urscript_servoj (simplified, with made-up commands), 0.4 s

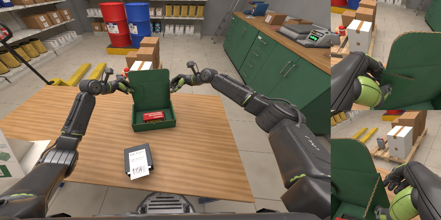R joints 73 29 -74 66 96 -40 33, 651 -47 994, -11 71 -70, 99 13 -4, 40, tips 15 21 124, 21 75 125, 4 76 125, -12 74 122, -28 76 109. L joints 40 27 -17 86 52 -63 42, 635 176 994, 15 -70 -70, -98 -20 -1, 0, tips 16 -45 120, 22 -59 125, 5 -60 125, -12 -58 121, -28 -58 109. Torso joints 448. Base. Head -1 48. Camera 103 -1 1415, 67 -1 -74, -2 -100 0
right: servoj([1.2729, 0.5118, -1.2882, 1.1498, 1.6715, -0.6896, 0.5802])
right: rq_move(149)
right: set_thumb([0.015, 0.021, 0.124])
right: set_index([0.021, 0.075, 0.125])
right: set_middle([0.004, 0.076, 0.125])
right: set_ring([-0.012, 0.074, 0.122])
right: set_little([-0.028, 0.076, 0.109])
left: servoj([0.6922, 0.4706, -0.2898, 1.5005, 0.9064, -1.1008, 0.7290])
left: rq_move(255)
left: set_thumb([0.016, -0.045, 0.120])
left: set_index([0.022, -0.059, 0.125])
left: set_middle([0.005, -0.060, 0.125])
left: set_ring([-0.012, -0.058, 0.121])
left: set_little([-0.028, -0.058, 0.109])
set_torso([0.448])
set_base([0.000, 0.000, 0.0000])
set_head([-0.0172, 0.8366])

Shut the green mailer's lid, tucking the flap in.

right: servoj([1.2798, 0.4715, -1.3014, 1.1384, 1.6378, -0.6770, 0.6234])
right: rq_move(255)
right: set_thumb([0.018, 0.054, 0.114])
right: set_index([0.021, 0.057, 0.121])
right: set_middle([0.005, 0.065, 0.123])
right: set_ring([-0.012, 0.071, 0.122])
right: set_little([-0.028, 0.073, 0.109])
left: servoj([0.6928, 0.4694, -0.2903, 1.4961, 0.9086, -1.1010, 0.7265])
left: set_thumb([0.018, -0.069, 0.107])
left: set_index([0.020, -0.039, 0.116])
left: set_middle([0.005, -0.049, 0.119])
left: set_ring([-0.012, -0.056, 0.121])
left: set_little([-0.028, -0.057, 0.109])
